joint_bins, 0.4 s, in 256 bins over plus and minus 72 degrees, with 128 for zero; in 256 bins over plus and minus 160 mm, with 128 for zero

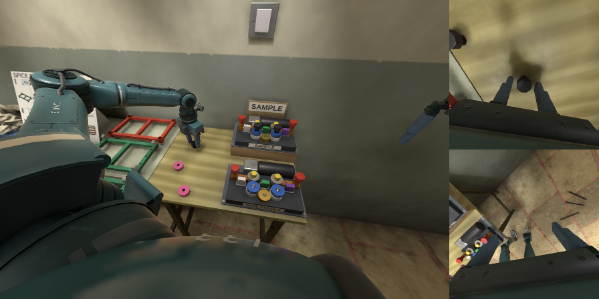R joints 105 31 -88 71 -81 104 -138, 546 -194 263, 0 0 -100, 0 -100 0, 110. L joints 104 73 -123 92 94 -70 13, 432 459 29, 0 0 -100, -7 -100 0, 44. Torso joints 347. Base. Camera 96 48 479, 59 42 -69, 58 -81 0

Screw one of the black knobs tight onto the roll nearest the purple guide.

128 128 128 128 128 128 128 255 128 128 128 128 128 128 128 52 128 128 128 128
